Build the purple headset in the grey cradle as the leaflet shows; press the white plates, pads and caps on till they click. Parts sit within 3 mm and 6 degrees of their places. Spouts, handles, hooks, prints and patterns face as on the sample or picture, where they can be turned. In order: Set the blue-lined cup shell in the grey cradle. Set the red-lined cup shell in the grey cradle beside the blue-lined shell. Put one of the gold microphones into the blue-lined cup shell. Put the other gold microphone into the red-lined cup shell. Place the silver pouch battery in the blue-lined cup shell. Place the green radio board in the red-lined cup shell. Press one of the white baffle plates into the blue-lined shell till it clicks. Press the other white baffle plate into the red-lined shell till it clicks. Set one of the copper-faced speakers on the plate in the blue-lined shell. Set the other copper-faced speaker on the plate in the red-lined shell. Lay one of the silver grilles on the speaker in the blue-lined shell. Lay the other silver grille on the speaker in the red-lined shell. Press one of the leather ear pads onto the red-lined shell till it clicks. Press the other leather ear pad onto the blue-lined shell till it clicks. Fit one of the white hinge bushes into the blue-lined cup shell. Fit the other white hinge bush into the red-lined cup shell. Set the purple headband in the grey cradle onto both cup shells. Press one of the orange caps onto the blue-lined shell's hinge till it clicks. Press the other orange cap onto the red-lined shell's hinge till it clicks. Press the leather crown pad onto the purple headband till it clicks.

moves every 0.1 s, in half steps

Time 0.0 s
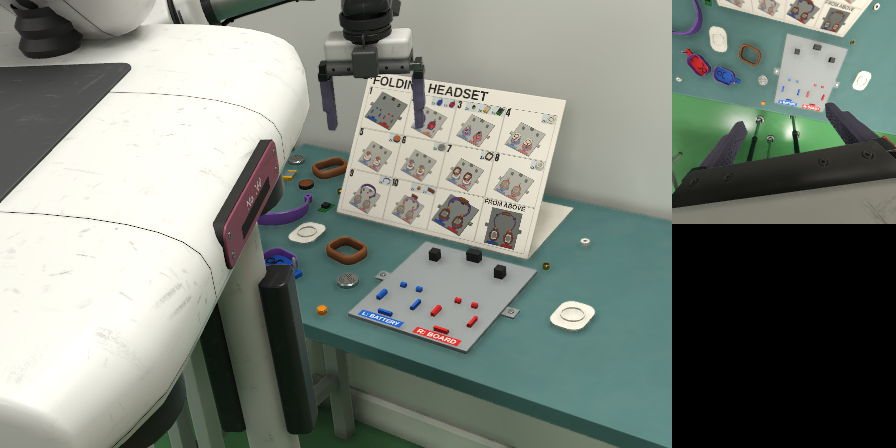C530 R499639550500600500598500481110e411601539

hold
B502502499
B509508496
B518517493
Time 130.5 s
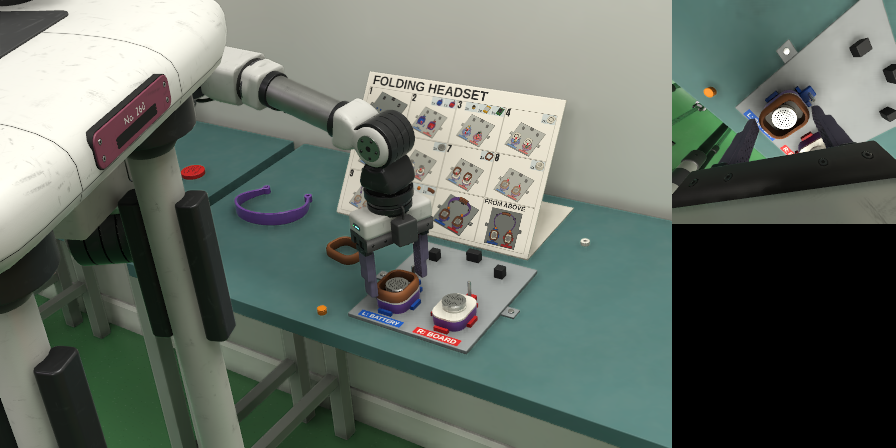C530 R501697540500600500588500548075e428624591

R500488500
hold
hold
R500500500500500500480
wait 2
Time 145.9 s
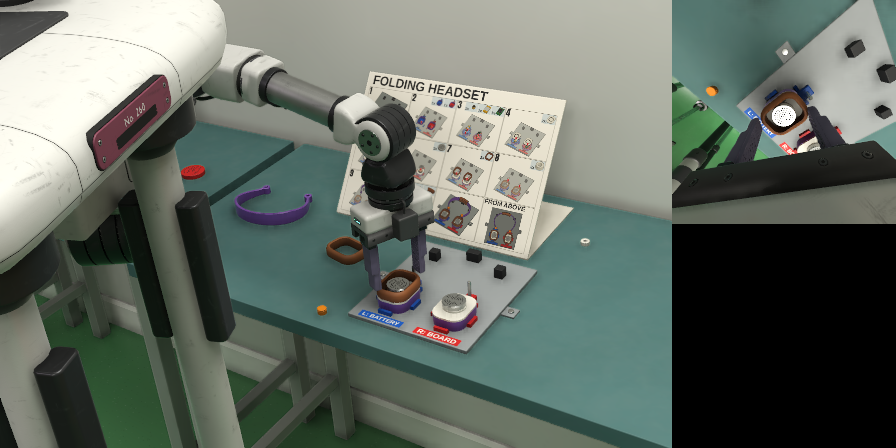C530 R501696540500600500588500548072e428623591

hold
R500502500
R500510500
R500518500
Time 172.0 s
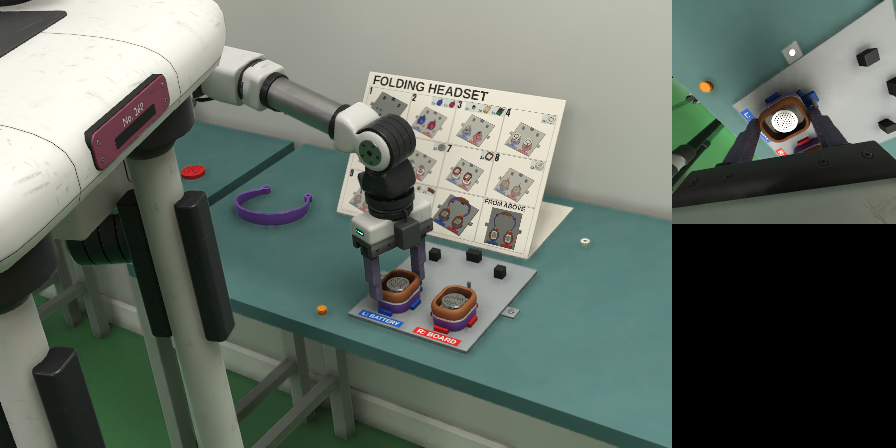C530 R501700540500600499583500556068e428624591

R500500500
R500500500502500499510
R500500500502500499506
hold
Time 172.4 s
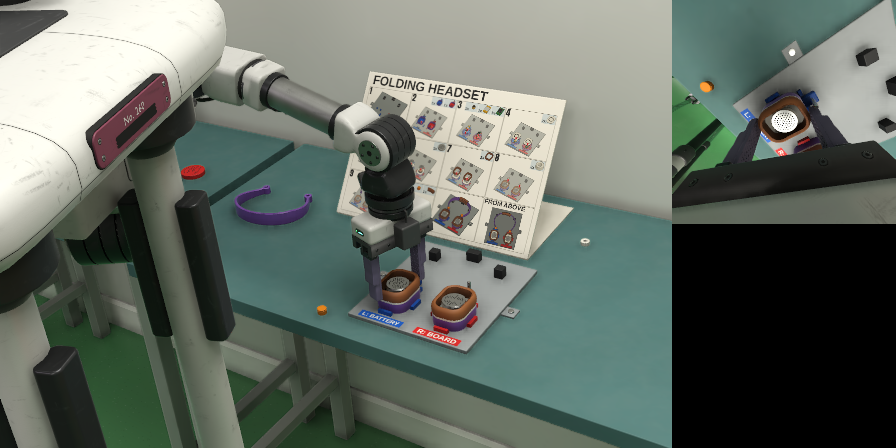C530 R501700540500600500583500556073e428624591

hold
hold
hold
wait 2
R500484500
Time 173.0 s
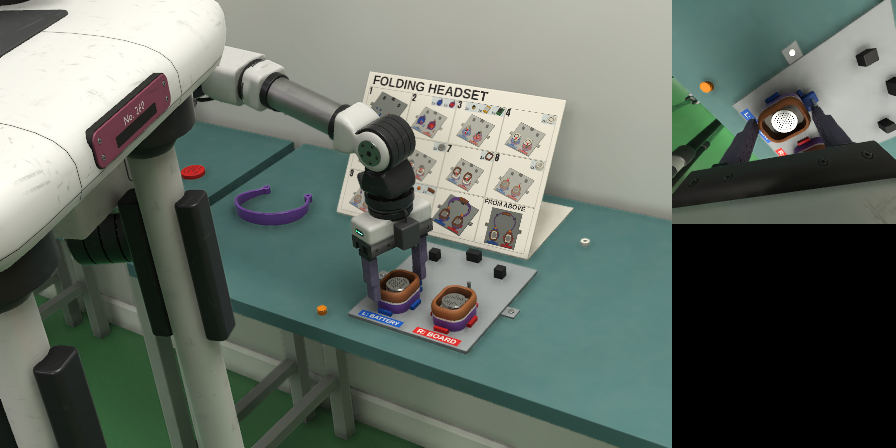C530 R501700540500600500583500556074e428624591

R497468503500502500500
R477458513500508500500
R453460527500514500460
R428472541500522500460
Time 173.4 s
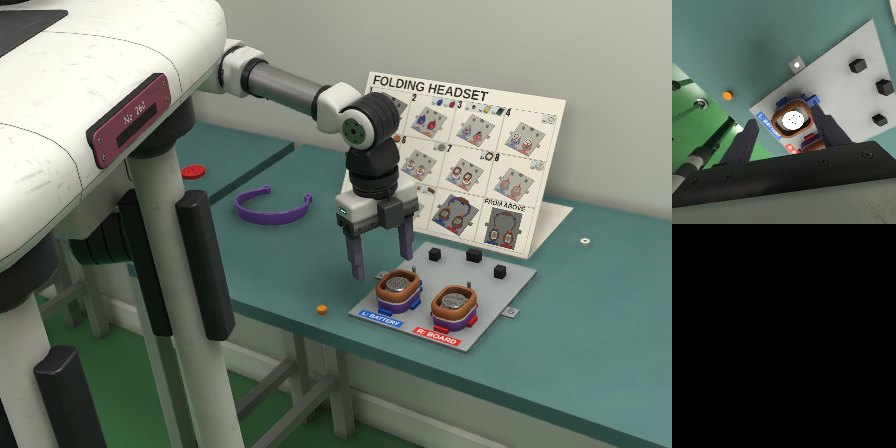C530 R495692544501600500587499550074e421620591

R413486551500528500460
R403496555498530501500
R402498556499530503500
R401500554501530502464
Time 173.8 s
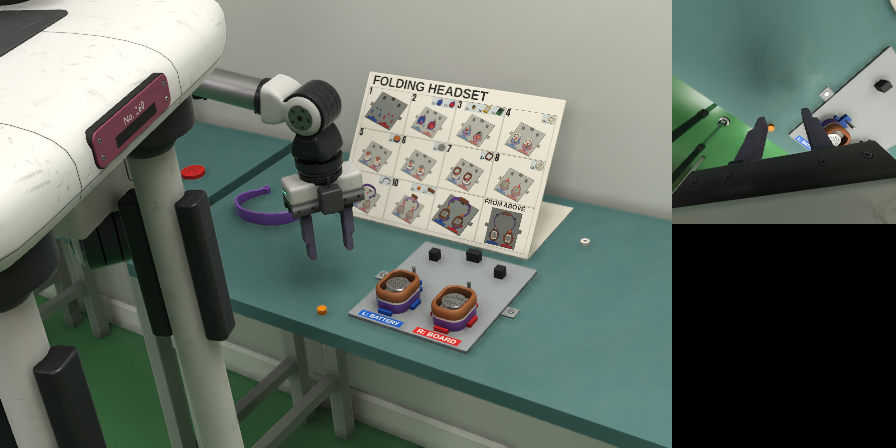C530 R477690554500600499594500533047e394621589

R403502553500530500500
R402502556500530500500
R402500558501532502500
R402500556501532502500
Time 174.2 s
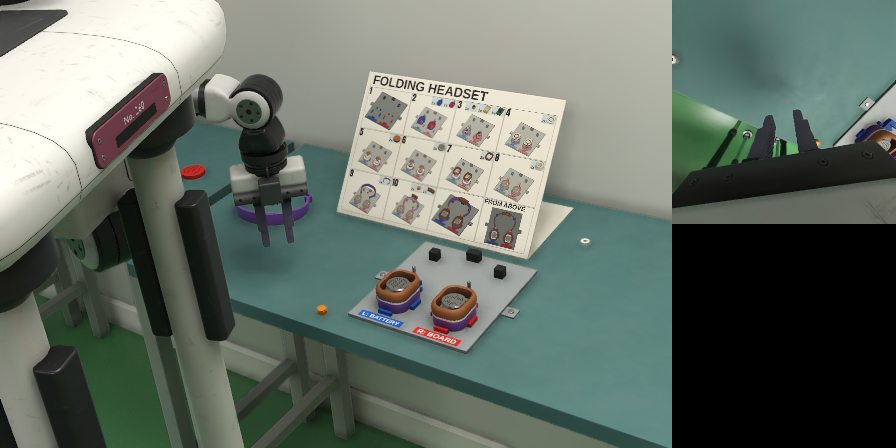C530 R455690567500600499600500509026e368624579

R403500555501532502500
R402500556500530500500
R403502555500530500500
R402508556501532502500
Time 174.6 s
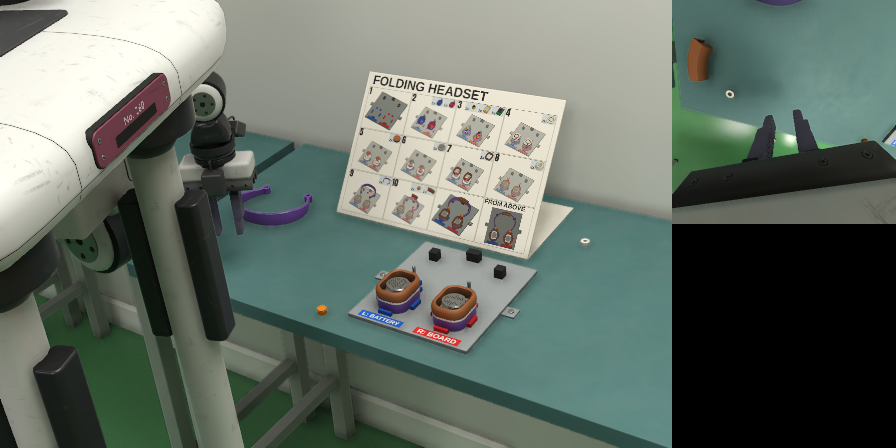C530 R434691578501600499599499487026e347628562

R405514554501532502500
R414528549500530500500
R428542541500526500500
R453548527501518502500e481532473
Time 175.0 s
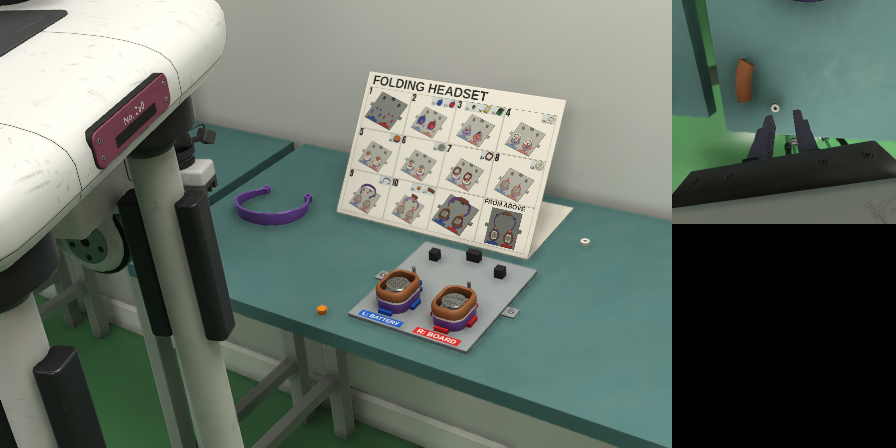C530 R418697588500600499595499467026e337633549

R475544514501510502500
R491530506
R496514501
R500504500
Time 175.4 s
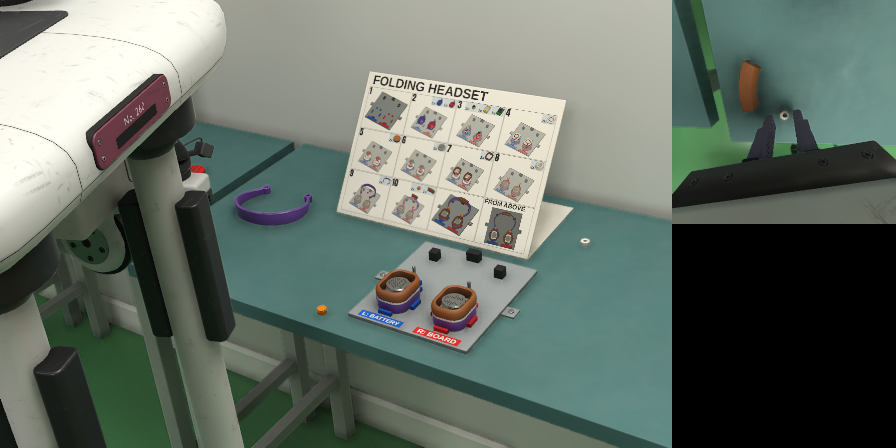C530 R415703589500600499594500465026e336637547

R500502500
hold
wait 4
R502508499502502499500
R502518499
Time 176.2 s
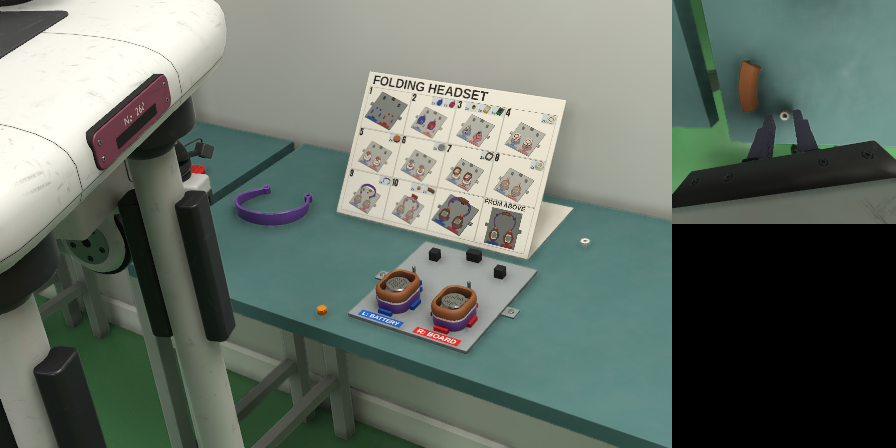C530 R416703589500600500593500464026e336637547

R502520499
R500518500
R500510500
hold
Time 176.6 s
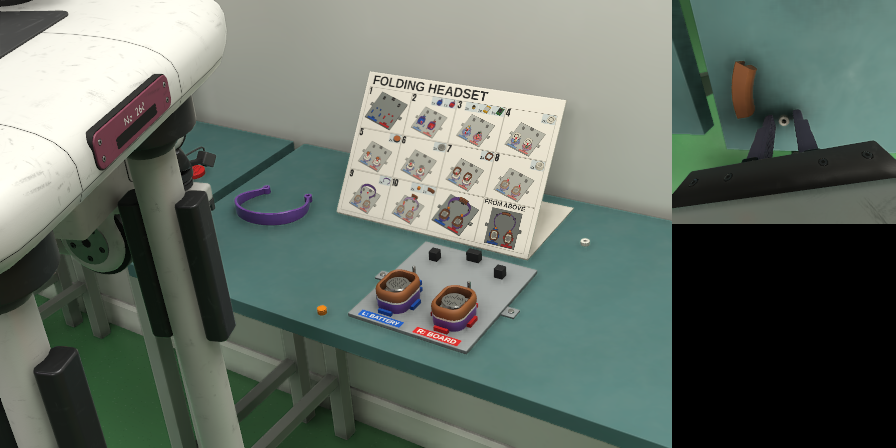C530 R416707589500600500593500464026e336639547

hold
R500500500500500500484
hold
hold
hold
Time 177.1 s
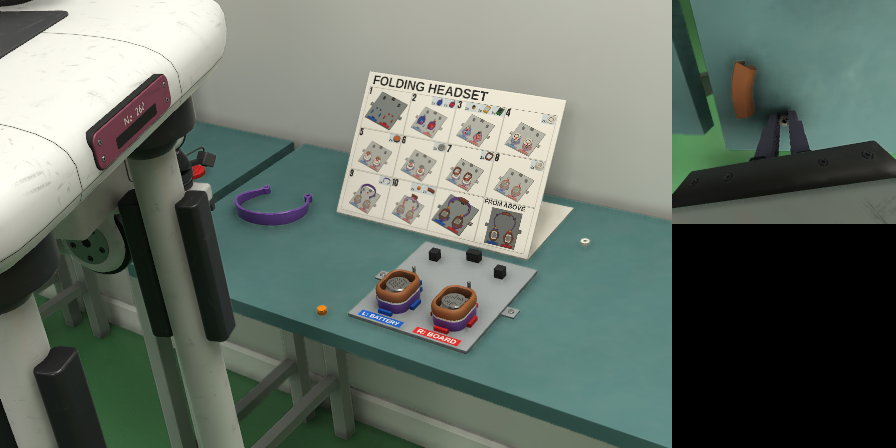C530 R416707589500600500593500464014e336639547

hold
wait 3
R500484500
R504466499
R519446493
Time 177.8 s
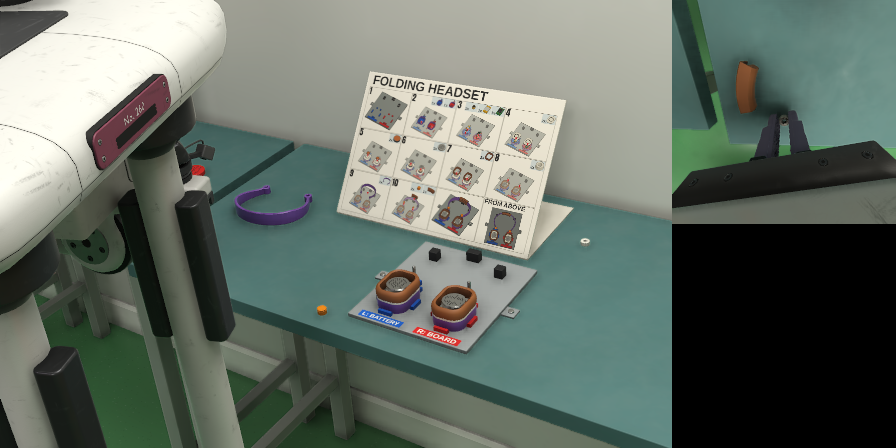C530 R416702589500600500593500464014e336637547

R539434485500504500500
R564440473500506500500
R584456463500508500500
R597476458500508500500
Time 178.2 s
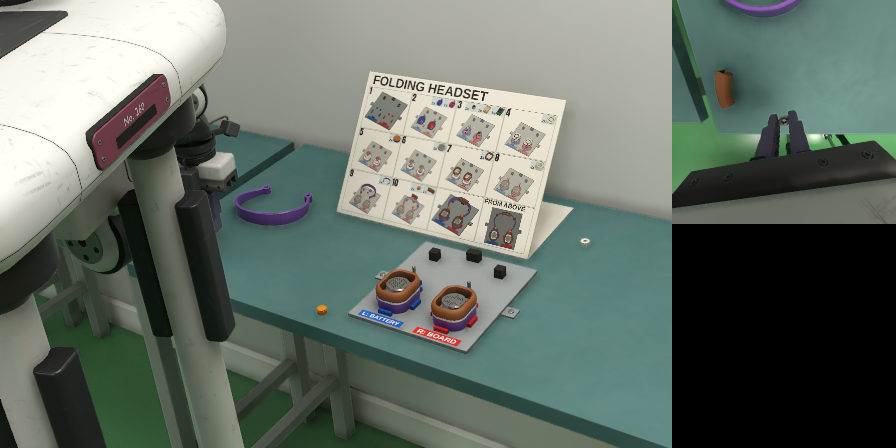C530 R431691583500600501592501460014e342631556

R603488455499510498500
R604496457499510498500
R604500457499508498500e595502583
R605502456500508500500e601498581
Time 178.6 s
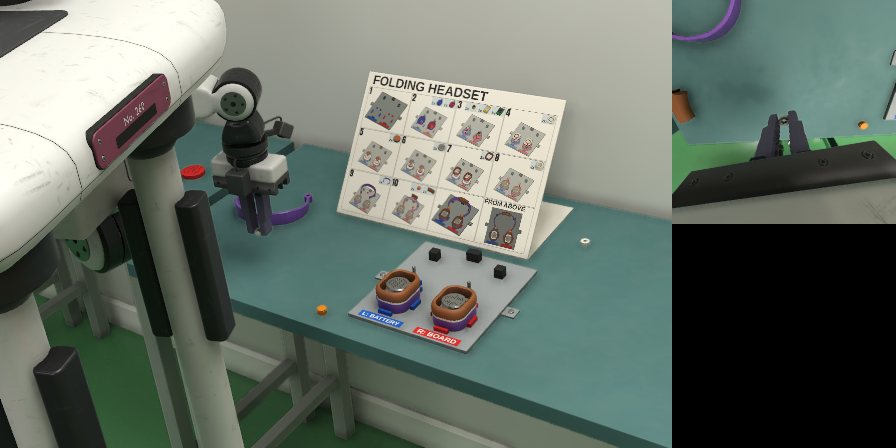C530 R452690574500600500589500454014e359628573

R605500455500508500500e608496573
R603500455500508500500e617494564
R604500457499508498500e622498553
R604500457499508498500e620494543
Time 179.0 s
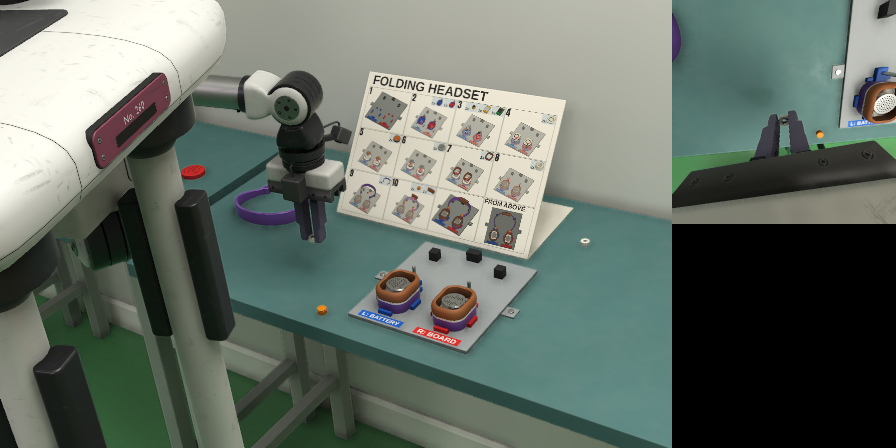C530 R474690564500600500586500449014e383627587

R603500455499508498500
R603502455500510500500
R601502456500510500500
R598506459500508500500
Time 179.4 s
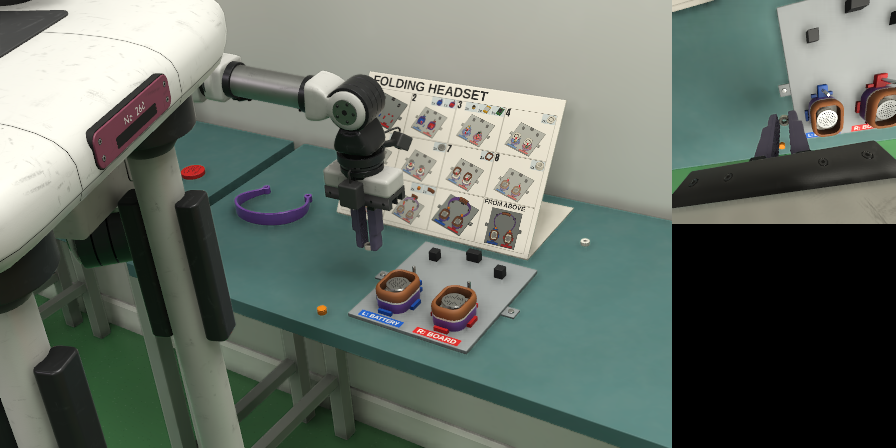C530 R492691556500600500583501444014e410626593

R589510463499506498500
R568516471499506498500
R546518480
R524516490
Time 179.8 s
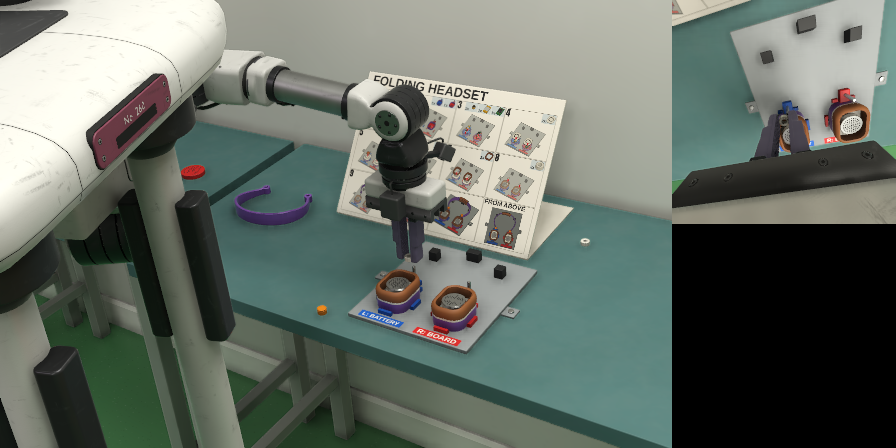C530 R508694550500600500581500441014e427628592

R509510496
R502504499
hold
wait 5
R500502500
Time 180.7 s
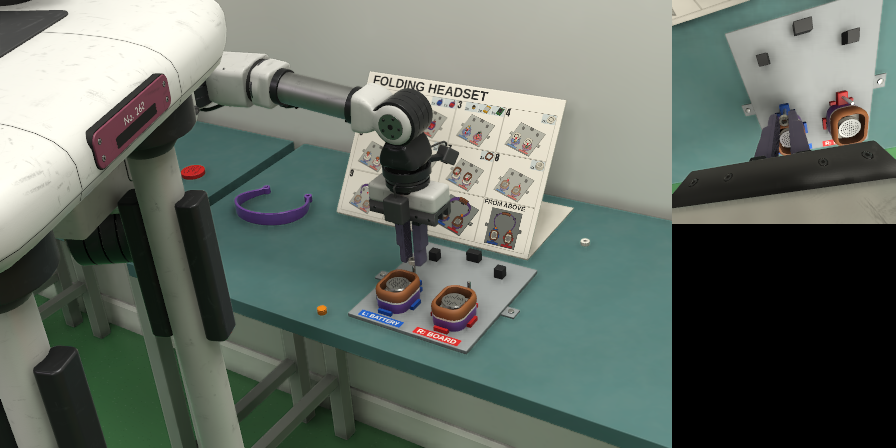C530 R508695550500600500581500441014e429629592

hold
R501506497
R501510497
R500512500
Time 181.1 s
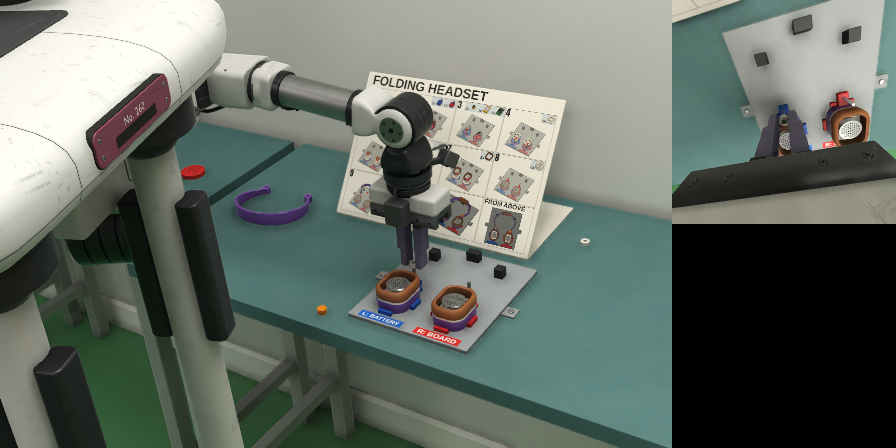C530 R508696549500600500581500441014e429629592

R500512500
R500512500
R500512500
R498512501
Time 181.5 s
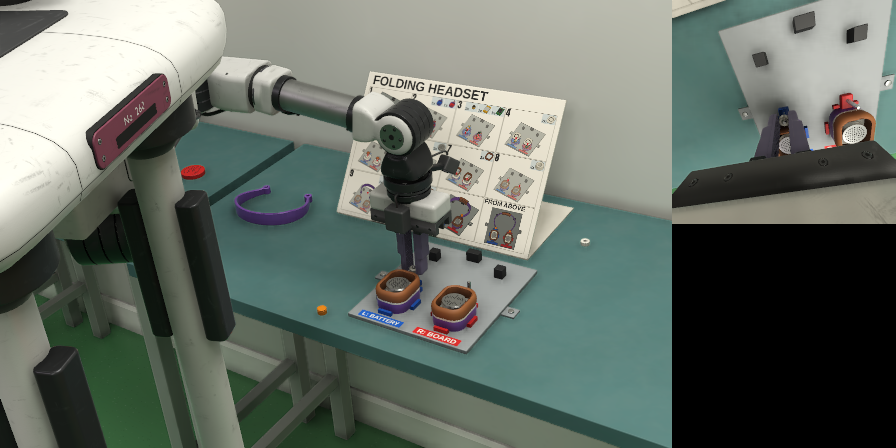C530 R508699549500600500581500441014e429630592

R498512501
R500512500
R500512500
R500512500
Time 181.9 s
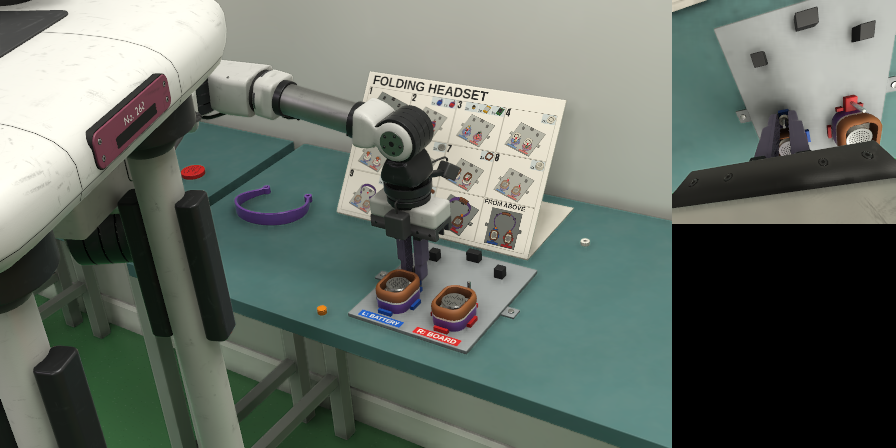C530 R508701549500600500581500441014e429632592

R497512499
R497510499
hold
hold
R500502500500500500510
R500502500500500500504
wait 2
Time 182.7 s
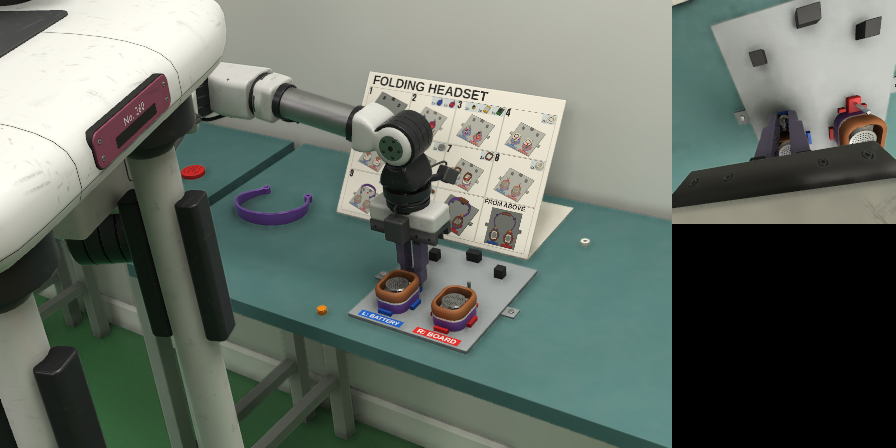C530 R508703549500600500581500441014e429632592

hold
hold
hold
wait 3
R501484502
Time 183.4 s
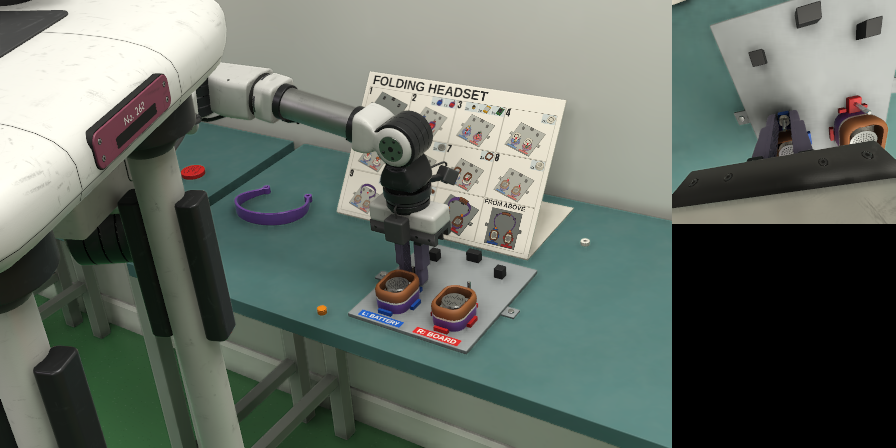C530 R508703549500600500581500441018e429633592

R503466501
R512442502502492499500
R525428503502482499509
R555432509504470499500
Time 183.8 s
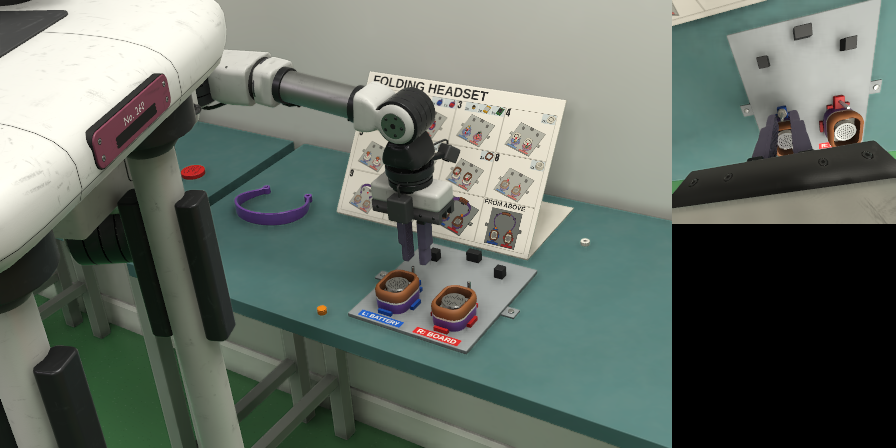C530 R510694550501600501583500444018e430627592

R582448513506458498500
R600472514506450498500
R607488516506450498500
R609498520508450499500
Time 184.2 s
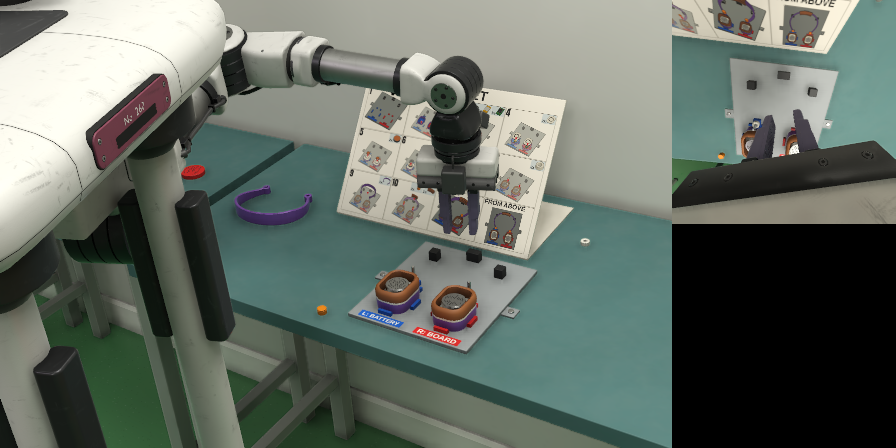C530 R527685552501600504596500472027e446622586

R609500520508450499500
R608502522508450499500
R607502527508450499500
R605502532508450499500
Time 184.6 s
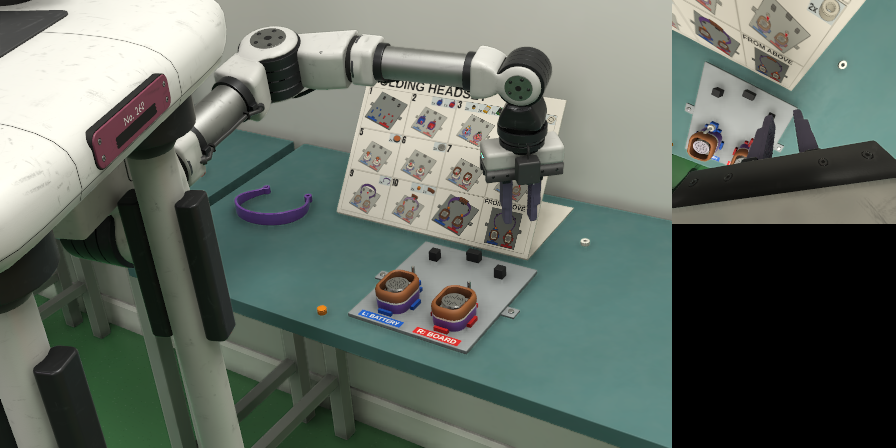C530 R552685557498600510599501512027e466623576

R603504537506450500500
R590512542507454502500
R577520543507458502500
R560538539507460502500
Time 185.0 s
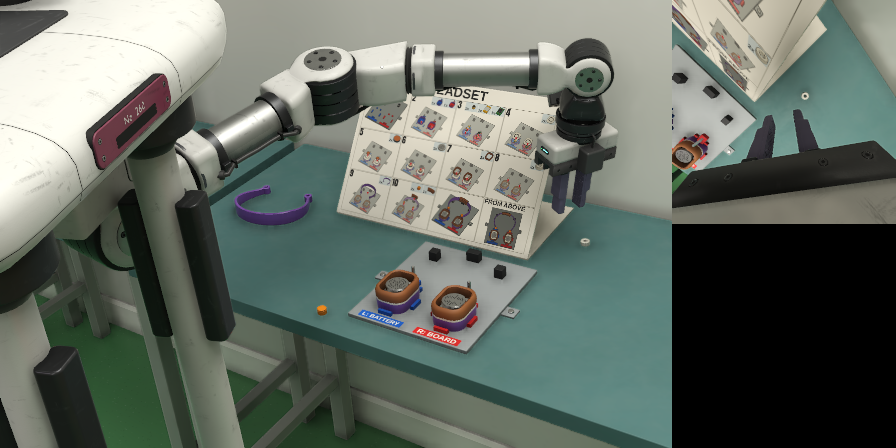C530 R569686564494599512591501541027e485628560

R545562532507458502500
R527574519505466502500
R513566510
R505544507
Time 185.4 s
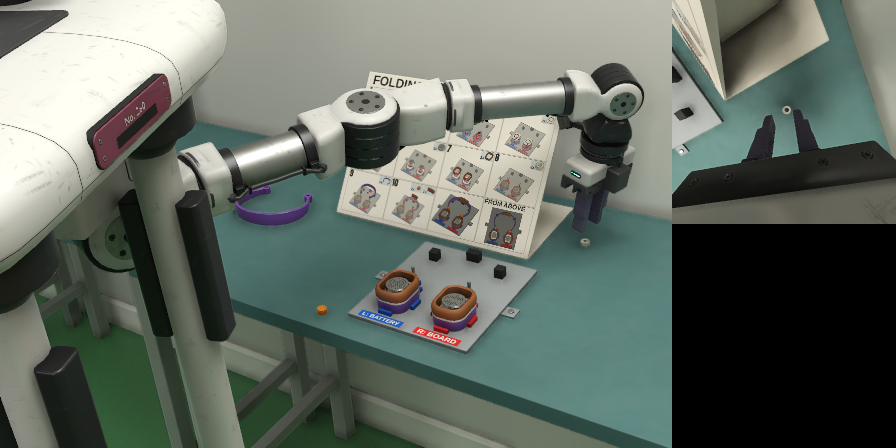C530 R577697569489599512578501563027e495638545

R501524504502500499500
R501510502
hold
hold
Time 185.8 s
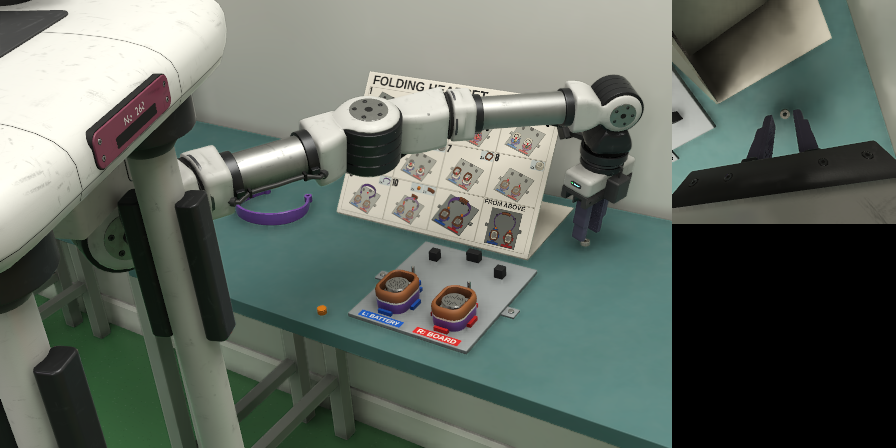C530 R578702569489599513578500563027e496640544

hold
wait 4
R502510499
R502520499
R500524500
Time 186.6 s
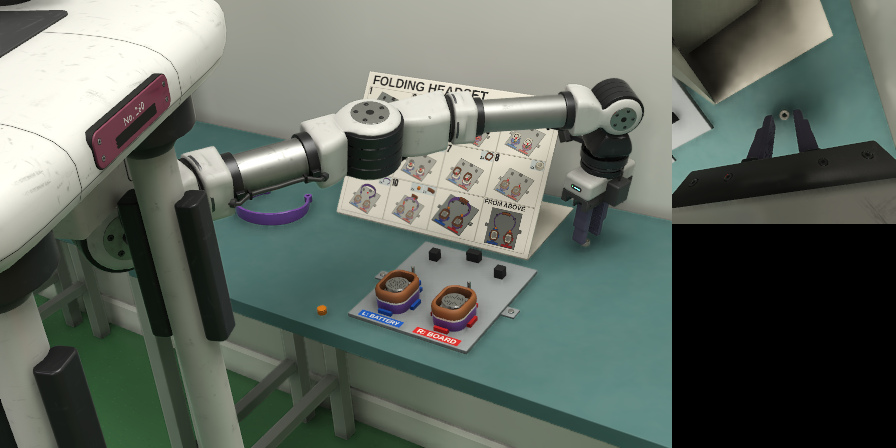C530 R578703569489599513578500563027e496641543

R501518502
hold
hold
R500500500
R500500500500500500484
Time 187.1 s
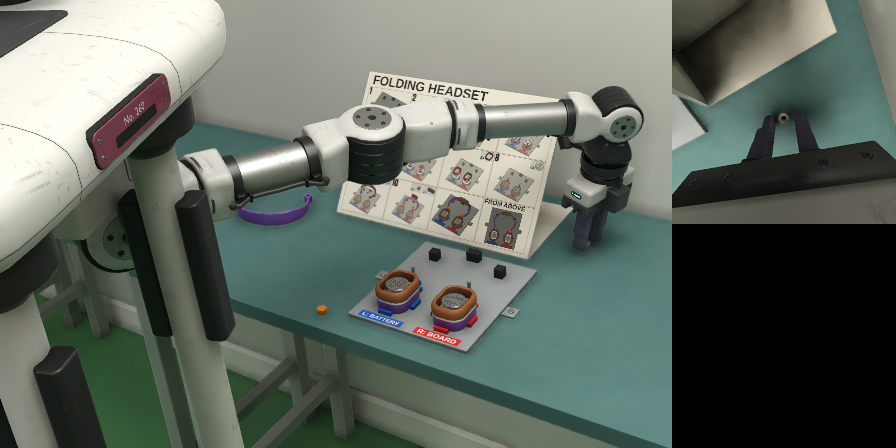C530 R578706569489599513578500563027e496642543

hold
hold
hold
hold
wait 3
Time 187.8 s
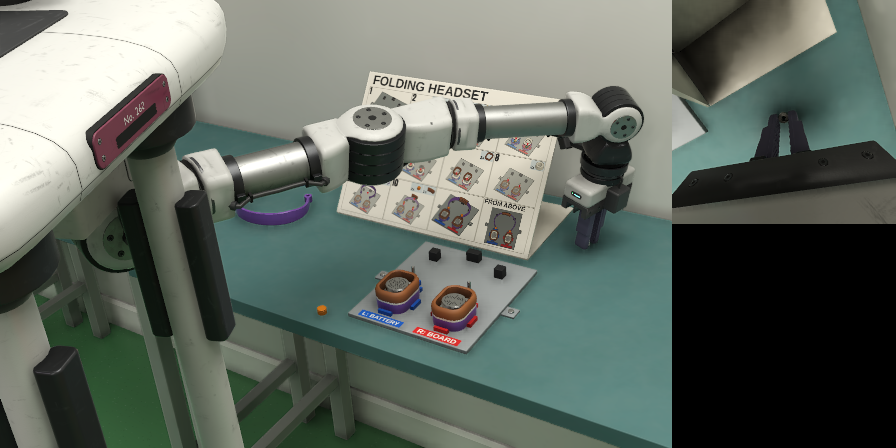C530 R578706569489599513578500563013e496642543

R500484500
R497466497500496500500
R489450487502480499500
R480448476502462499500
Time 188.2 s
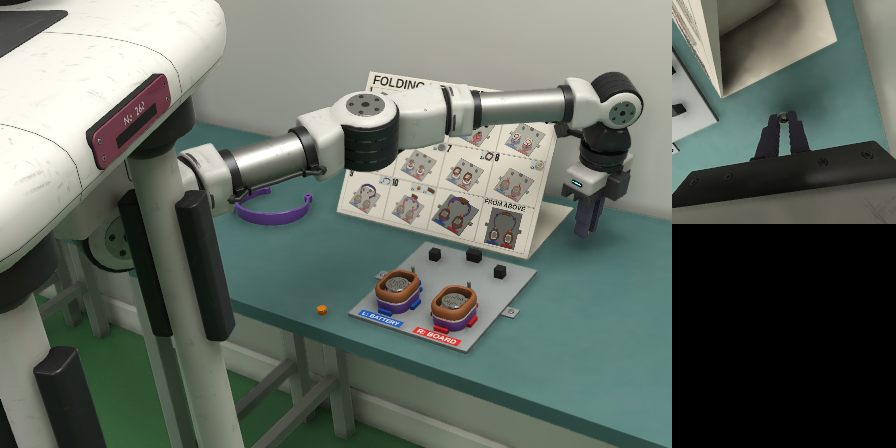C530 R577699568488598513571499570013e495638546

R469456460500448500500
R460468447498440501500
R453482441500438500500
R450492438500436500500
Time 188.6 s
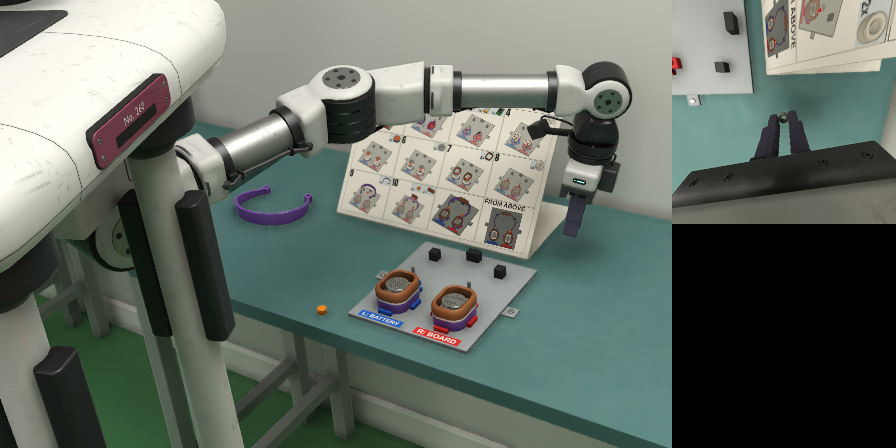C530 R569693559485598508542499591014e488632556

R446498439498436501500
R443500443498436501500
R439500449498436501500
R437500454500436500500
